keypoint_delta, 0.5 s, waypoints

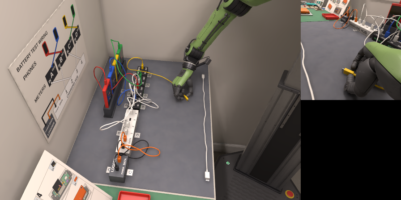R 159 826 785, 18 89 -43, -83 -10 -55, 7, tips 17 31 105, 18 63 108, 6 43 74, -10 40 66. Base. Camera 824, 0 73 69, 100 0 0

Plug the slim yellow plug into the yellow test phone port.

R501496498496500499504501503t500501502i500500500m500500500r500500500 B500500500
